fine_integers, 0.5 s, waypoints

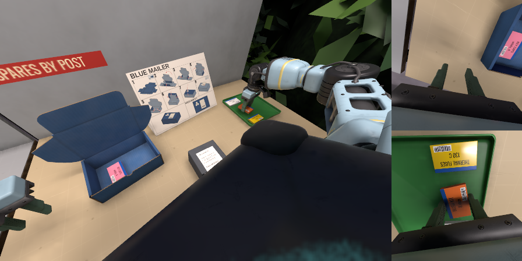R 427 -667 33, 1 0 -100, -2 100 0, 49. L 450 217 132, -1 1 -100, 0 -100 -1, 40. Base. Head -40 48. Camera 151 -51 508, 51 -43 -74, -64 -77 0
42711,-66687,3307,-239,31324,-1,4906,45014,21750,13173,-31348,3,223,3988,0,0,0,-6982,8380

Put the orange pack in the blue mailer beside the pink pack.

43364,-60673,10485,-2981,31251,-16,4302,44979,21776,13186,-31351,3,217,3988,-6,19,0,-6966,8376
